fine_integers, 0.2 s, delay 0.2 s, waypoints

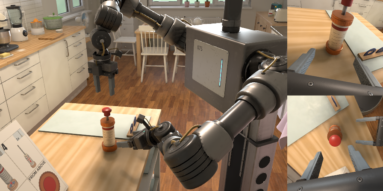R 490 -175 273, 0 0 -100, -62 78 0, 58. L 434 -82 88, 46 -78 -42, -86 -51 0, 88. Base. Camera 705 816 696, -33 -85 -41, -93 37 -2
48994,-17522,27326,10312,-29648,-31,5830,43423,-8169,8775,19800,-11287,12597,8821,0,0,0

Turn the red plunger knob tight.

done
